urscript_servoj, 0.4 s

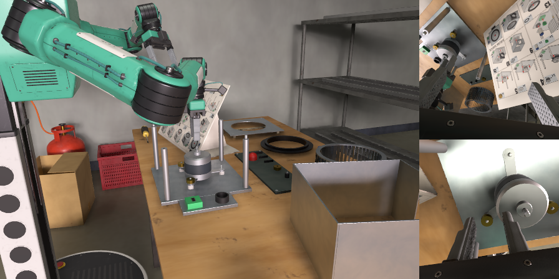R joints 60 45 -75 118 -111 94 73, 476 -179 135, -1 0 -100, -4 -100 0, 36. L joints 78 50 -65 136 85 -80 39, 437 107 343, 22 -42 -88, 73 67 -14, 110. Torso joints 712. Base. Camera 251 -1157 439, 26 92 -30, 96 -28 -3
servoj([1.0528, 0.7862, -1.3154, 2.0659, -1.9413, 1.6354, 1.2662]) # right
rq_move(172) # right
servoj([1.3536, 0.8784, -1.1356, 2.3722, 1.4821, -1.3922, 0.6720]) # left
rq_move(0) # left
set_torso([0.712])
set_base([0.000, 0.000, 0.0000])

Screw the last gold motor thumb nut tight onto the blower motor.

servoj([1.0831, 0.7386, -1.2998, 1.7757, -1.9302, 1.5792, 1.0321]) # right
set_base([0.000, 0.000, -0.0001])
